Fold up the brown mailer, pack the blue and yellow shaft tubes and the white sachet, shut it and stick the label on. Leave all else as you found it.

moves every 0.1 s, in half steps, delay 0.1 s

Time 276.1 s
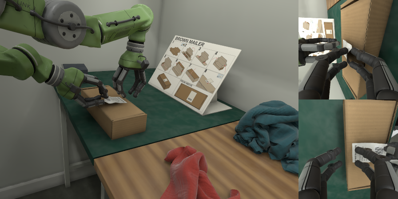C523 R490572428490599493417488445030t518477647i518523646m482523647r482477647e453513368 L469571414572550548458586473005t519513646i518492646m482491646r482511646e350524366

R496498498
hold
hold
hold
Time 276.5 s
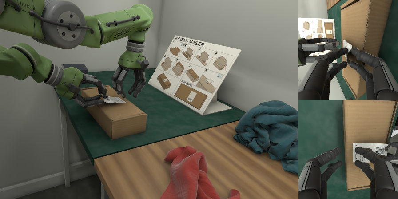C523 R490572428490599493417488445030t518477647i518523646m482523647r482477647e453513368 L469571414572550548458587473005t519513646i518492646m482491646r482511646e350524366

R492510496
R486522492
R488530492
R494530496
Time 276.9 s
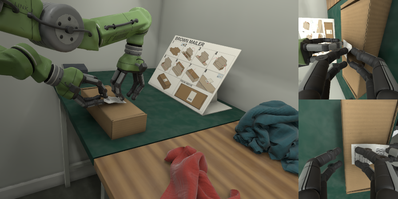C523 R488575427490599493418488445030t518477647i518523646m482523647r482477647e452514367 L469571414572550548458586473005t519513646i518492646m482491646r482511646e350524366

R498520498m500499499
Rm500499500
Ri500499501
hold
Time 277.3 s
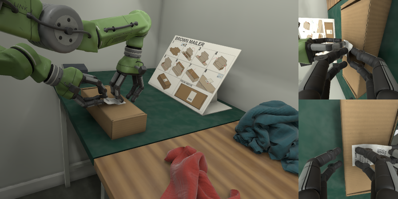C523 R488576427489599493418487445030t518477647i518524646m482524646r482477647e453515367 L469571414572550548458587473005t519513646i518492646m482491646r482512647e350524366

Rm500498501 Lm500500501
R496516496i500499502 Lt500501500i500498500m500498501r500501500
Ri500498502 Lt500503500i500494500m500495501r500504500
Lt500504500i500492500m500493500r500505500
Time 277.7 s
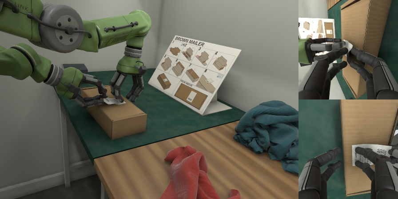C523 R488576427489599493418487445030t518477647i518524646m482524646r482477647e453515368 L469571414572550548458587473006t519513646i518491646m482490647r482512647e350524366

Rm500498501 Li500493500r500505500
Rm500498501 Lm500496500
Lt499501500r500503500
Lr500501500
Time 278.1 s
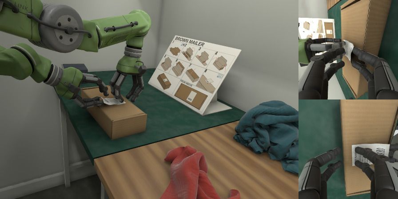C523 R488576427489599493418487445030t518477647i518523646m482523647r482477647e453515368 L469571414572550548458587473017t519517646i518484646m482484647r482517647e350524366

Rm500498501 Lt500500501
Lt500499500r500499500
hold
hold
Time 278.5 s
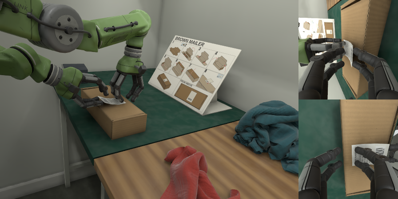C523 R488576427489599493418487445030t518477647i518523647m482523647r482477647e453515368 L468571414572550548458587473018t518517647i518483646m482483647r482518647e350524366

hold
hold
L502502502
L502502504
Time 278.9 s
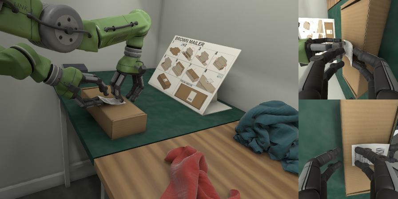C523 R488576427489599493418487445029t518477647i518523647m482523647r482477647e453515368 L469571414572550548458587473017t518517646i518483646m482483647r482517647e350524366

Rm500498500
Ri500500501
hold
hold
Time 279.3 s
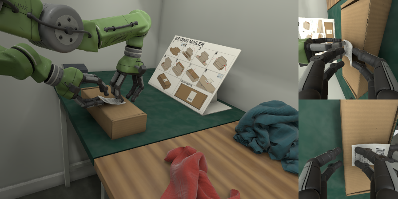C523 R488576427489599493418487445029t518477647i518523647m482523647r482477647e453515368 L469571414572550548458587473017t518517646i518483646m482483647r482517647e350524366

L498500500
L496500498
L494500496
L494500496
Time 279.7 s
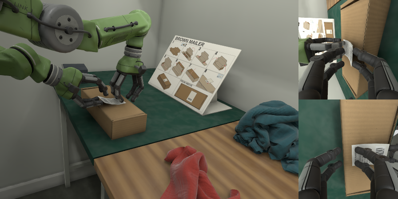C523 R488576427489599493418487445030t518477647i518523646m482523647r482477647e453515368 L468571414572550548458587473017t518517646i518483646m482483647r482517647e350524366

L492500496
L492500496
L494502496
L494500498
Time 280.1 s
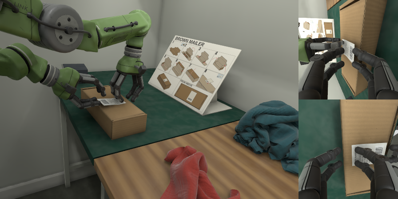C523 R488576427489599493418487445029t518477647i518523646m482523647r482477647e453515368 L466571412572550548458587473017t518517646i518483646m482483647r482517647e348524365

L492500496
Ri500501502 L490500494
L488500494
L490500496
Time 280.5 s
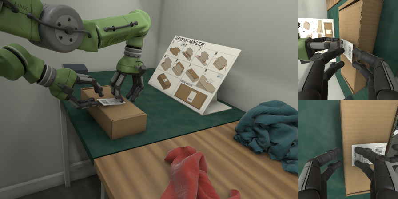C523 R488576427489599493418487445029t518477647i518523646m482523647r482477647e453515368 L465571411572550548458587473017t518517646i518483646m482483647r482517647e346524365

L490502494
L490502494
hold
L498500500
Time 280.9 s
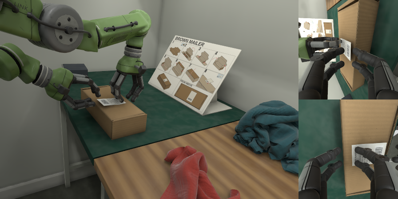C523 R488576427489599493418487445030t518477647i518523647m482523647r482477647e453515368 L463571410572550548458587473017t518517646i518483646m482483647r482517647e344525364

hold
hold
R496496496508500488500 L481484519496500508500t500506500i500494500m500494500r500505500
R490478492515500481500 L461466541490498514500t500512500i500488500m500488500r500511500
R475474481513502482500m500499500 L452456548487498518500t500516500i500484500m500484500r500516500
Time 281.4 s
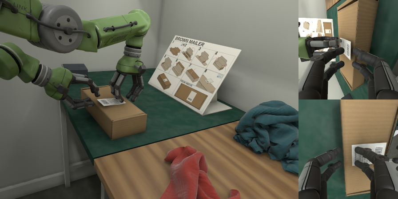C523 R488576427492600494417490445029t518477647i518523647m482522647r482477647e451516366 L461570411571552547456585472019t518518646i518483646m482483647r482518647e343524364

R459480471i500500499m500501500 L450456544489500518500t500516500i500483500m500483500r500517500
R457498470502500496500i500499498 L450454542489500518500
R467512479 L452456544487500518500e502484508
R480526489m500501500e488510488 L454456546487500520500e510500512
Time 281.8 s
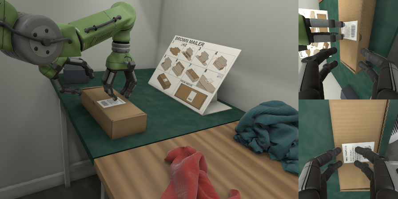C523 R482572423500600501417501445030t518477647i518523647m482522647r482477647e443521357 L451561421564564543446577465055t518536647i518465646m482465647r482535647e340516365

R494532498e496504496 L458460545489500518500e513502514
R500522498 L473474529494500512500e512498510
R496514496
R492496492t500497501r500497501 L498500502
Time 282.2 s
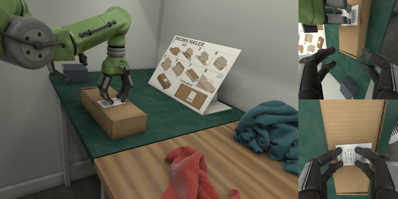C523 R480575422501600501417502445027t518479646i518523646m482523647r482479646e442522355 L443554429557574537438568460059t518538647i518462646m482462647r482538647e341516367

R488478490r500497501
R481480485
R473498481
R477520483t500501500r500501500
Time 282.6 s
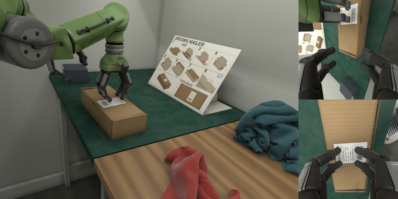C523 R478573420501600501417501445030t518476647i518523646m482523647r482477647e440522353 L443554430556574537438567459059t518538646i518462646m482462647r482538647e342516367

R488530494
R498522500
R498514498r500499501
R496496498t500498501r500498501
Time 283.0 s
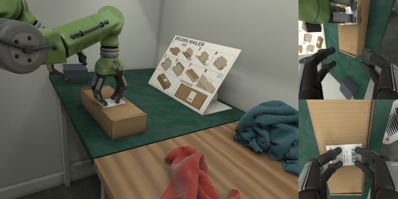C523 R475576419501600501417502445028t519478646i518523646m482523647r482479646e439523351 L442554429556574537438567460059t518538646i518462646m482462647r482538647e342516367

R494480496
R490484494
R486500490
R488518490
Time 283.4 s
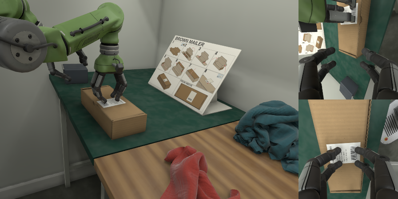C523 R474574418500600501417501445030t519477647i518523646m482523647r482477647e438523350 L443554430556574537438567459059t518538647i518462646m482462647r482538647e342516367

R494524496
R498518500
R498510498t500499500
R498480498
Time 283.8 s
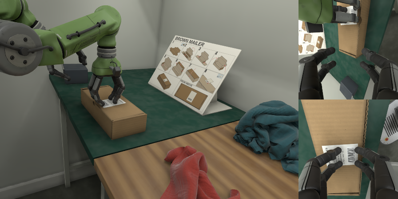C523 R473576417501600501417502445029t519478646i518523646m482523647r482478646e437524349 L442554429556574537438567459059t518538647i518462646m482462647r482538647e342516367

R498448498
R500448500
hold
hold
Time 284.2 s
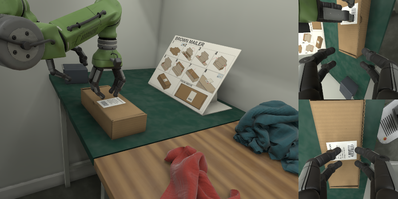C523 R473569417501600501417501445030t519477646i518523646m482523647r482477647e438521350 L443554430556574537438567459059t518538647i518462646m482462647r482538647e342516367

R498498498 L498498498
hold
hold
hold
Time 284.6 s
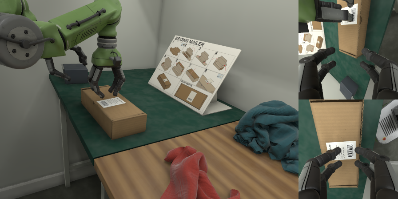C523 R473568417500600500417501445030t519477646i518523646m482523647r482477647e438521350 L443554430556574537438567459059t518538647i518462646m482462647r482538647e342516367

R500500500
hold
hold
R498498498
